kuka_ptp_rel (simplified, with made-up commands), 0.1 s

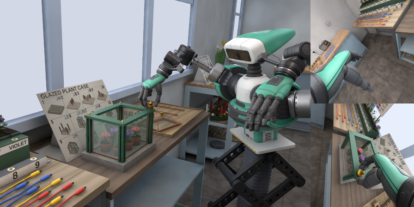R joints 128 31 -101 102 84 -69 59, 528 -9 215, 0 -2 -100, 96 27 -1, 32, tips 15 23 125, 24 71 126, 6 70 125, -10 40 63, -22 39 57. L joints 78 130 -37 123 105 -79 28, 299 485 302, 0 1 -100, -91 -42 0, 96, tips 15 12 123, 21 -106 124, 4 -106 125, -13 -107 122, -28 -104 102. Torso joints 221. Base. Camera 753 1175 550, -19 -94 -26, -98 19 5

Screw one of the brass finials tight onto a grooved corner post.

R: PTP_REL {A1 -3.33, A2 1.04, A3 3.02, A4 -2.41, A5 5.68, A6 1.35, A7 -15.71}
R: GRIP(32.4)
L: PTP_REL {A1 0.05, A2 0.03, A3 -0.12, A4 -0.01, A5 -0.01, A6 0.05, A7 -0.06}
